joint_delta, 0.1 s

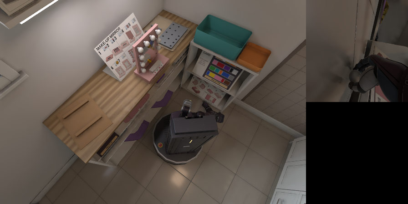R joints 11 56 -65 62 77 29 -71, 426 -430 18, 63 -52 -57, 64 77 0, 27, tips 13 19 104, 20 59 106, 5 58 105, -8 35 48, -18 34 43. Torso joints 31. Base. Camera -357 219 1817, 43 0 -90, -7 -100 -4

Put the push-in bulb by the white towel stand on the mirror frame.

R485512515530523495470486t501511498i499494499m500494498r499501499l500501500
